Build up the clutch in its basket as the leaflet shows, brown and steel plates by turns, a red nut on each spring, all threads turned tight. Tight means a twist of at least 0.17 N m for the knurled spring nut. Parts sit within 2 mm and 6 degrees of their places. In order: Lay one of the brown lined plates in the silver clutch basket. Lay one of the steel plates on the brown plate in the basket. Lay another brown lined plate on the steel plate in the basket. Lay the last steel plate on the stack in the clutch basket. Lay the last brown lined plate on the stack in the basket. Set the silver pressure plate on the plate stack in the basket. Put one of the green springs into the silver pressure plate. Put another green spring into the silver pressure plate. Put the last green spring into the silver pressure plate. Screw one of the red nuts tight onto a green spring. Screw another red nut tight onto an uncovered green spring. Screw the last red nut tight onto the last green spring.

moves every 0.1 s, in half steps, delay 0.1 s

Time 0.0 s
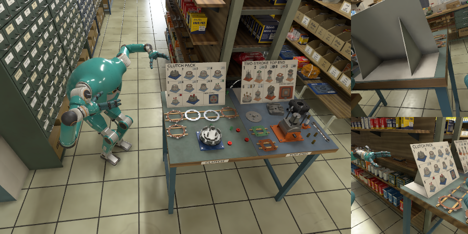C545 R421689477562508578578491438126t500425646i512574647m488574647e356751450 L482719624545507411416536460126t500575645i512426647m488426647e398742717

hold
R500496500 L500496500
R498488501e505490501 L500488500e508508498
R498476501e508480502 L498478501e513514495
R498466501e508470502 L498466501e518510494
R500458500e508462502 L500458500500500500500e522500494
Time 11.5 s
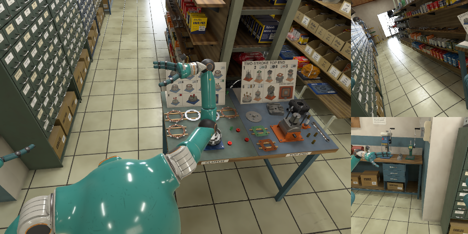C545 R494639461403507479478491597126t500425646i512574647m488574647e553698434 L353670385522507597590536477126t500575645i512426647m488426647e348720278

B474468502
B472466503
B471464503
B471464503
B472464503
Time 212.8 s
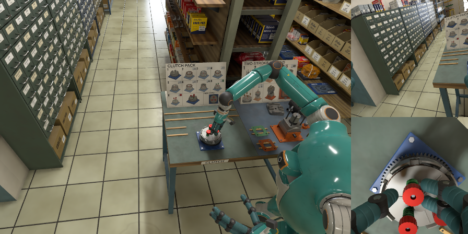C545 R573728456498600500440499420026t500478645i512521646m488521646e638646487 L556670322446507584580536549126t500575645i512426647m488426647e630720245

R497500499502390499500t500510500i500490500m500490500
R498500497502392499500t500505498i500497499m500496499
R500502500502426499500t500512495i500491497m500491497e498506501
R500502500500470500500t500519490i500486494m500486494
R500500500500494500500t500522489i500484493m500483492
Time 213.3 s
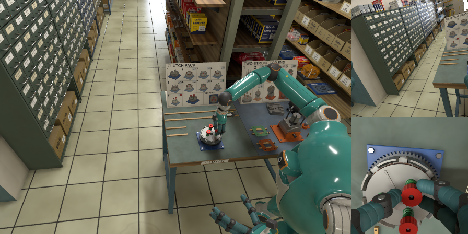C545 R573728456499600500528500404016t500484644i512516646m488517646e637649488 L556670322446507584580536549126t500575645i512426647m488426647e630720245

Rt500522489i500483493m500481492
R502498499500502500500m500482493
R503498501500532500500
R504498500500572500500
R504498500500592500500t500521490i500486494e500488496
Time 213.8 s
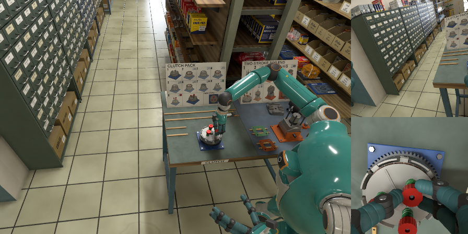C545 R573728456499600500522500402013t500485644i512514645m488516646e637649488 L555670322446507584580536549126t500575645i512426647m488426647e630720245

R503498498501598502500i500487495
R503498498501598502500t500522489i500486494m500480491e499484494
R501498497499598503500i500488495
R497500499498578501500m500475489
R495500503500552500500i500496499m500473489
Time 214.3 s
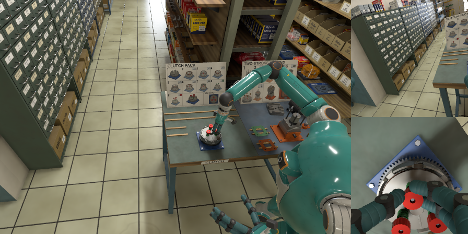C545 R574728456499600500439499421009t500487644i512507643m488520646e638646487 L556670322446507584580536549126t500575645i512426647m488426647e630720245

R495500503500538500500t500521489i500499500m500472488e499490494
R495500503501534502500
R495500503501534502500t500522489m500470487
R494500506500536500500
R494498506500556500500i500502502
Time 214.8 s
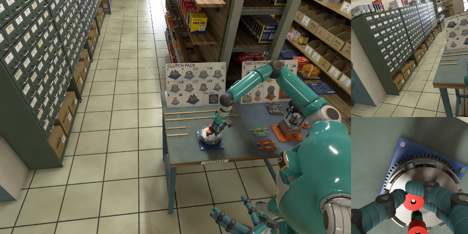C545 R574728455499600500414499450007t500488643i512503642m488520647e637644486 L556670322446507584580536549126t500575645i512426647m488426647e630720245

R495498503501580502500e496490493
R493498504501594502500i500504502m500469486
R494500506501598502500e496484489
R497500506500574500500i500506503m500467485e497486490
R499500503500496500500
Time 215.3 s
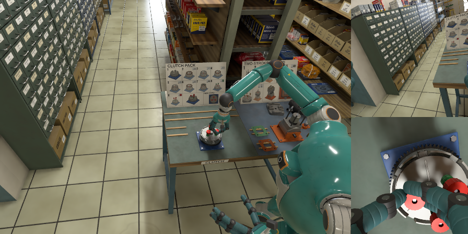C545 R574728454499600500401499517006t500489643i512501642m488522647e636642484 L556670322446507584580536549126t500575645i512426647m488426647e630720245

R502502503i500508503m500465484
Rt500519490i500502500m500466484
hold
hold
R498502508t500517492i500499500m500470487
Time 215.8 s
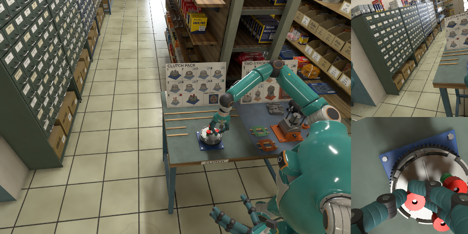C545 R574728454498600500401498515008t500489643i512506644m488522647e636642485 L556670322446507584580536549126t500575645i512426647m488426647e630720245

R497502511t500508497m500485495
R496500514t500500499i500501500m500501500
R496496516t500499499i500502500m500502500
R495470515t500498499i500504500m500503500
R496436509500500504500t500498500i500506501m500504500
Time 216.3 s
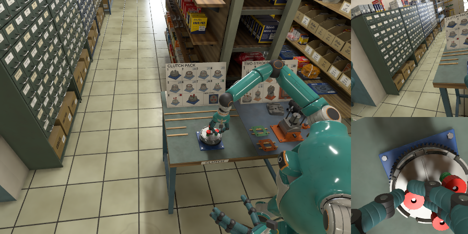C545 R573727454499600499401499515011t500486644i512506644m488523648e636642485 L556670322446507584580536549126t500575645i512426647m488426647e630720245

R496416493500500521500t500495501i500513502m500503500
R496422465498500536500t500494501i500512502m500499499
R492436442496500549500t500494501m500497499e552460509
R490450427496500553500t500496501i500505501m500497499
R490460418497500555500m500498500
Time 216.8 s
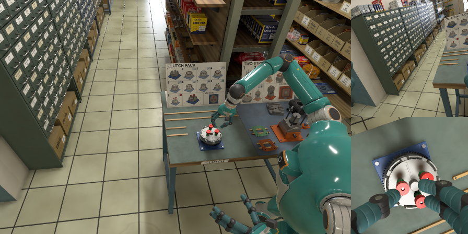C545 R571709449475597499404476516025t500480644i512519646m488524647e647633487 L556670323446507584580536549126t500575645i512426647m488426647e630720245

R488468416494500554500
R487472415494498554500t500499501m500499500
R486474413494498554500
R488474419494500550500i500501500
R488478431495500542500
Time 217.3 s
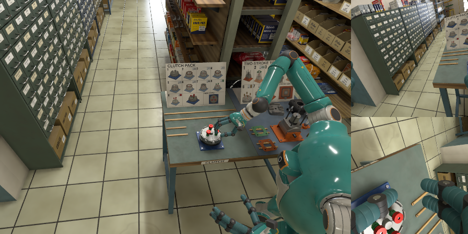C545 R568700426432573496427433517028t500477646i512521646m488523647e647630485 L556670322446507584580536549126t500575645i512426647m488426647e630720245

R492486458497500527500
Re488504495
R500498500499500503500
hold
hold
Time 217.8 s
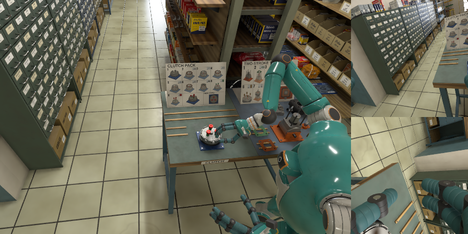C545 R566696416418557494443420518028t500477646i512522646m488522647e640633483 L556670322446507584580536549126t500575645i512426647m488426647e630720245

hold
hold
hold
hold
hold
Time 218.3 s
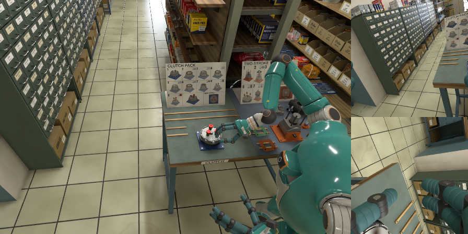C545 R566696417418557494443420518028t500477646i512522646m488522647e640633483 L556670322446507584580536549126t500575645i512426647m488426647e630720245

hold
hold
hold
hold
hold
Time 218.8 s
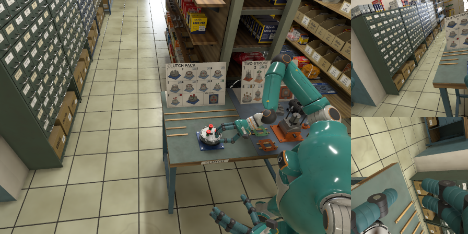C545 R566697417418558494443420518028t500477646i512522646m488522647e640633483 L556670322446507584580536549126t500575645i512426647m488426647e630720245

done
